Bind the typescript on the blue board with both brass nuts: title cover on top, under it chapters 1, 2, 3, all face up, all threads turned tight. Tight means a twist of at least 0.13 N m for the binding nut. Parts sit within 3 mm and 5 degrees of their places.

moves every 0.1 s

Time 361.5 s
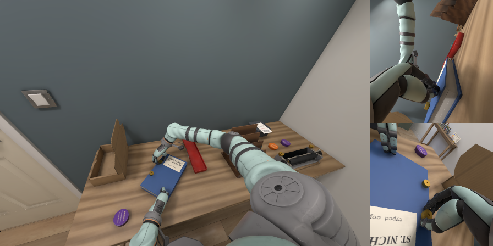C538 R471654359500600500415500448014t511524604i521550605m506551605e550591338 L481655317486572568461559430000t511461602i518457606m503458606e437633209

R500498499500515501500t503519494
R500499499500515501500t503518494
R500499499500515500500
R500499499500515500500i498493497
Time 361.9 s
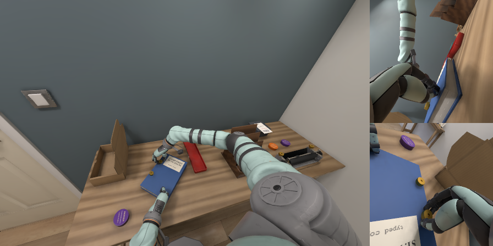C538 R471653359500600500404500471014t511524604i521550605m506551605e555591338 L481655317486572568461559430000t511461602i518457606m503458606e437633209

R500499499500515500500
R500498499500515500500
R500498499500515500500
R500499499501515500500
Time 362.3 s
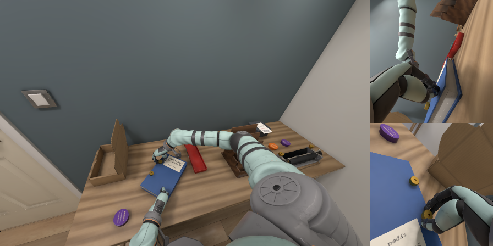C538 R471654359500600500400500494014t510524604i520550605m506552605e559589338 L481655317486572568461559430000t511461602i518457606m503458606e437633209

R500499499501515500500t506518494
R500498499500515500500t507519494m499489495
R500498499500515500500
R500498500500511500500t507521492i498491497m499487494
